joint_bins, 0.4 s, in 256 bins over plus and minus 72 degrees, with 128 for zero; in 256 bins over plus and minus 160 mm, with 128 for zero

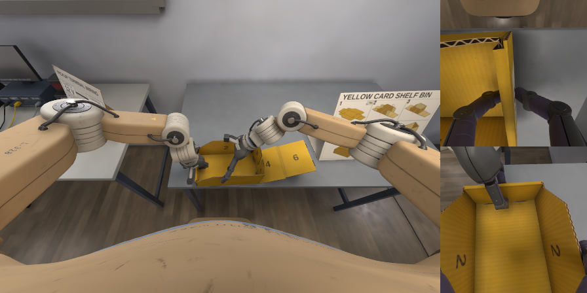R joints 60 21 -78 88 -56 -12 146, 383 -13 889, 5 57 -82, 100 -8 0, 126, tips 0 -100 128, 0 93 134. L joints 71 9 -105 89 -68 -30 80, 370 100 824, 21 -2 -98, -3 100 -3, 3, tips 0 7 143, 0 -12 142. Torso joints 578. Base. Head 0 57. Camera 88 -1 1434, 54 0 -84, 0 -100 0

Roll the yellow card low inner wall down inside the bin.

128 128 128 128 128 128 128 255 128 128 128 128 128 128 124 147 130 139 153 130 106 0 128 128 128 128 130 126 128 128 128 128 128 128
